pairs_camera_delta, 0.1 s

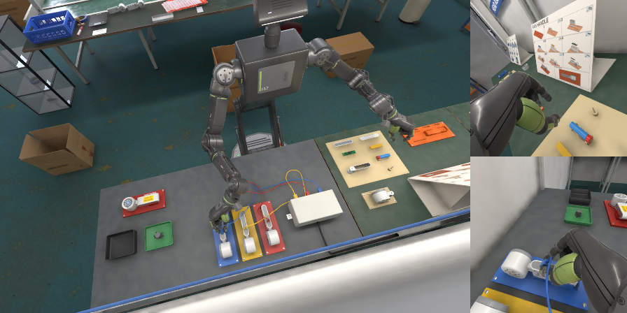R -59 319 931, 15 90 40, -98 18 -5, 1, tips 14 35 125, 16 57 126, 7 45 63, -10 43 55, -22 42 50. L 757 -81 994, 30 65 70, -90 -5 43, 16, tips 15 -25 124, 15 -69 125, 6 -43 74, -10 -40 66, -21 -39 60. Base. Camera 1043, -7 -49 -87

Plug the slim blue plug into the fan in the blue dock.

R: position x=+0 y=-1 z=-2 grip=-1 thumb thumb_x=+2 thumb_y=+14 thumb_z=-4 index index_x=+2 index_y=-13 index_z=-5 middle middle_x=+0 middle_y=-1 middle_z=+1 ring ring_x=+0 ring_y=+0 ring_z=+0 little little_x=+0 little_y=+0 little_z=+0 | L: position x=+0 y=+0 z=+0 grip=-1 thumb thumb_x=+0 thumb_y=+1 thumb_z=+0 index index_x=+0 index_y=+0 index_z=+0 middle middle_x=+0 middle_y=+0 middle_z=+0 little little_x=-1 little_y=+0 little_z=+0
